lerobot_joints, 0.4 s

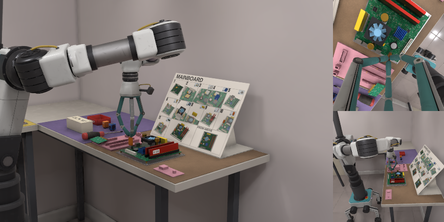R joints 116 42 -113 110 -80 76 67, 470 -118 74, 0 0 -100, -100 6 0, 5, tips 0 -6 200, 8 5 199, -9 5 199. Torso joints 271. Base. Camera -540 -1380 510, 67 71 -21, 73 -69 0
{"j1.pos": 115.7, "j2.pos": 42.2, "j3.pos": -113.3, "j4.pos": 110.1, "j5.pos": -79.9, "j6.pos": 76.3, "j7.pos": 67.2, "grip.pos": 3, "thumb_x.pos": 0.0, "thumb_y.pos": -6.3, "thumb_z.pos": 199.8, "index_x.pos": 8.2, "index_y.pos": 5.2, "index_z.pos": 199.3, "middle_x.pos": -8.7, "middle_y.pos": 5.0, "middle_z.pos": 199.3, "t1.pos": 271.2, "forward.pos": 0.0, "left.pos": 0.0, "turn_left.pos": 0.0}

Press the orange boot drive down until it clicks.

{"j1.pos": 114.3, "j2.pos": 42.0, "j3.pos": -113.9, "j4.pos": 109.8, "j5.pos": -81.3, "j6.pos": 75.1, "j7.pos": 67.5, "grip.pos": 0, "thumb_x.pos": 0.0, "thumb_y.pos": -2.1, "thumb_z.pos": 199.8, "index_x.pos": 2.3, "index_y.pos": 1.0, "index_z.pos": 199.2, "middle_x.pos": -2.5, "middle_y.pos": 2.1, "middle_z.pos": 199.2, "t1.pos": 271.0, "forward.pos": 0.0, "left.pos": -0.1, "turn_left.pos": 0.0}
